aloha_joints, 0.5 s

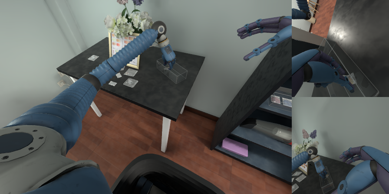R joints 53 26 -19 124 67 -75 60, 644 -31 310, -12 82 -55, 95 25 17, 116, tips 15 -27 139, 23 111 142, 6 111 142, -11 111 137. L joints 60 42 -39 94 85 -97 -83, 782 296 33, 31 9 -95, 44 87 23, 17, tips 16 -16 145, 14 -62 143, 6 -34 74, -9 -32 68. Torso joints 234. Camera 132 43 530, 53 37 -76, 50 -86 -8
[1.055, 0.731, -0.686, 1.638, 1.476, -1.692, -1.454, 0.15, 0.016, -0.016, 0.145, 0.014, -0.062, 0.143, 0.006, -0.034, 0.074, -0.009, -0.032, 0.068, 0.930, 0.453, -0.330, 2.160, 1.178, -1.312, 1.041, 1.00, 0.015, -0.027, 0.139, 0.023, 0.111, 0.142, 0.006, 0.111, 0.142, -0.011, 0.111, 0.137, 0.234]

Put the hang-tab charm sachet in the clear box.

[1.070, 0.829, -0.596, 1.738, 1.510, -1.701, -1.273, 0.23, 0.015, -0.010, 0.144, 0.014, -0.072, 0.142, 0.006, -0.034, 0.080, -0.009, -0.031, 0.071, 0.930, 0.453, -0.330, 2.161, 1.178, -1.313, 1.042, 1.00, 0.015, -0.027, 0.139, 0.023, 0.111, 0.142, 0.006, 0.111, 0.142, -0.011, 0.111, 0.137, 0.234]
